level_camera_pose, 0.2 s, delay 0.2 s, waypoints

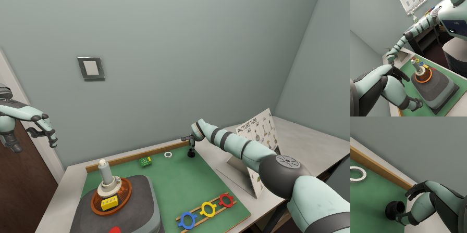R 102 433 538, 0 100 0, -3 0 100, 44, tips 13 11 105, 20 68 105, 6 68 105. L -323 178 220, 5 98 -16, -96 0 -30, 33, tips 13 -8 104, 12 -71 105, 5 -37 62. Base. Head -2 7. Camera 1264, 0 41 91, 100 -1 0
R525608384500600500497500600044t500500500i500500500m500500500 L419544305505598484404500470033t500500500i500500500m500500500 B500500500 E500500

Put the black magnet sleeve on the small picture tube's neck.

R525615384500600500497500600031t500507500i500493500m500493500 L419545305506598483404500471034t500501500
